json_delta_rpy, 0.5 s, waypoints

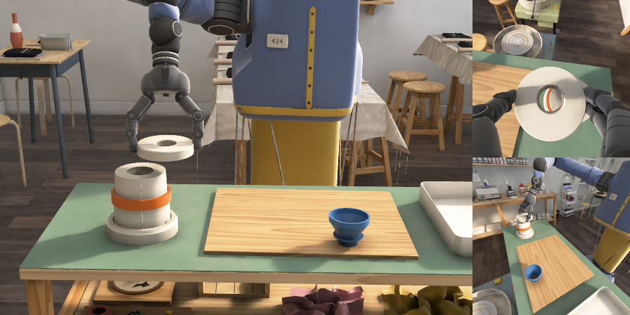R 832 -254 211, 49 9 -87, 19 -98 1, 119, tips 0 -73 177, 15 69 179, -15 69 178. Camera 2259 97 664, -94 -12 -32, -13 99 1

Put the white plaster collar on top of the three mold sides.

{"arm": {"position": {"x": 16.7, "y": -55.2, "z": -21.0}, "rotation": {"roll": -0.3, "pitch": -0.1, "yaw": -0.1}, "grip": 0.69, "thumb": {"thumb_x": 0.0, "thumb_y": 17.6, "thumb_z": 1.2}, "index": {"index_x": 0.0, "index_y": -13.2, "index_z": 0.8}, "middle": {"middle_x": 0.0, "middle_y": -14.4, "middle_z": 0.9}}}
